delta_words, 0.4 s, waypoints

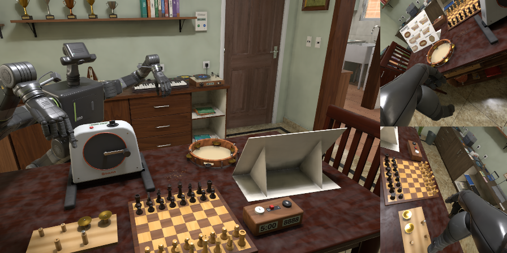R -397 339 720, 0 100 0, 87 0 -49, 71, tips 15 -12 123, 16 105 124, 6 43 80, -10 41 66, -21 39 60. L -188 439 1577, 0 100 0, -59 0 81, 52, tips 15 -14 124, 21 -80 126, 4 -80 125, -13 -81 122, -28 -83 109. Base. Camera 1450, -1 38 92, 100 2 0

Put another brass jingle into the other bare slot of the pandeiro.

R right 2 down 6 tipaway 0 close 9t500509502i499494502m500500494r500500500l500500500 L right 0 open 1t500500500i500500500r500500500l500500500 B500500500
